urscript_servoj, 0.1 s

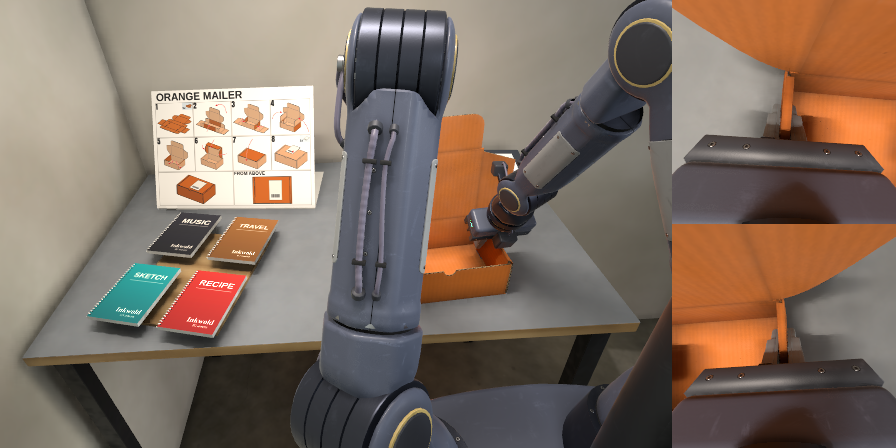R joints -51 42 -43 119 -9 4 25, 491 -113 38, 51 0 -86, 0 -100 0, 9. L joints -46 42 -37 117 -38 6 54, 493 107 24, 49 0 -87, 0 -100 0, 9. Torso joints 440. Base. Camera -176 226 596, 82 -5 -58, -10 -99 -6
servoj([-0.8943, 0.7328, -0.7517, 2.0718, -0.1529, 0.0723, 0.4388]) # right
rq_move(234) # right
servoj([-0.8016, 0.7370, -0.6394, 2.0477, -0.6713, 0.0972, 0.9428]) # left
rq_move(233) # left
set_torso([0.440])
set_base([0.000, 0.000, 0.0000])

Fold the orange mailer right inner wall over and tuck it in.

servoj([-0.8740, 0.7412, -0.7294, 2.0674, -0.1539, 0.0686, 0.4341]) # right
rq_move(238) # right
servoj([-0.8302, 0.7678, -0.6787, 2.0563, -0.6674, 0.0513, 0.9633]) # left
rq_move(237) # left
set_torso([0.439])
